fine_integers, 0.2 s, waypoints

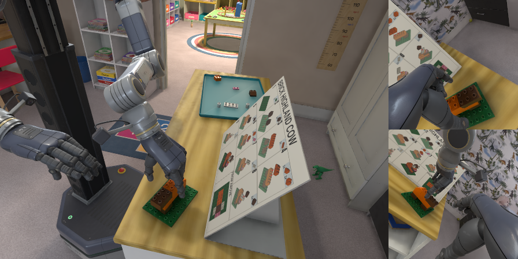R 345 -278 927, 43 8 -90, 85 30 44, 96, tips 15 -12 123, 21 106 124, 4 106 125, -13 107 122, -28 104 102. L 508 -167 868, 1 -3 -100, -100 2 -1, 54, tips 15 0 124, 15 -94 127, 7 -43 75, -10 -41 66, -21 -39 60. Base. Camera 717 -455 1311, -35 71 -61, 88 48 6
34535,-27789,92690,16234,22669,4653,9600,1495,-1205,12306,2111,10567,12423,395,10635,12532,-1254,10671,12162,-2815,10437,10222,50775,-16742,86810,21893,-22302,436,5354,1509,-31,12396,1468,-9448,12653,657,-4322,7452,-967,-4051,6590,-2111,-3898,5972,0,0,0

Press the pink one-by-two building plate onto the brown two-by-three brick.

34536,-27754,92696,16225,22666,4636,9600,1492,-1200,12307,2112,10562,12425,393,10631,12533,-1256,10666,12164,-2816,10434,10224,50333,-12255,87907,22313,-21898,405,4250,1508,-1137,11331,1479,-8742,12121,660,-4325,7374,-970,-4057,6590,-2089,-3891,5976,2,-1,0
